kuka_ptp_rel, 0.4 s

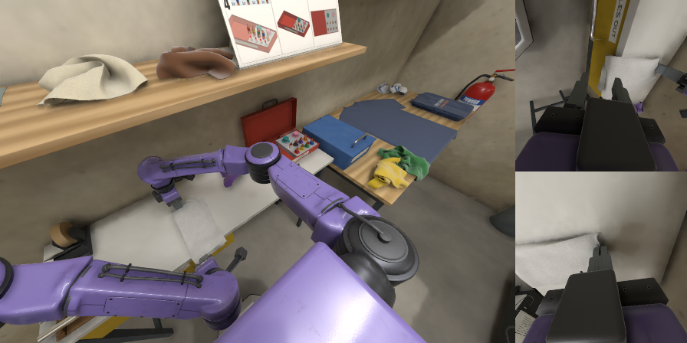R joints 85 9 83 62 -61 -97 -8, 584 -20 25, 0 0 -100, 100 0 0, 2. L joints 98 3 63 132 16 109 11, 311 -15 29, 59 0 -81, 81 0 59, 45. Torso joints 732. Base. Head -38 48. Camera 112 -49 616, 53 -41 -74, -62 -79 0

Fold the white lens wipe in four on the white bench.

R: PTP_REL {A1 0.16, A2 0.95, A3 -0.21, A4 0.27, A5 0.15, A6 0.20, A7 -0.79}
R: GRIP(0.0)
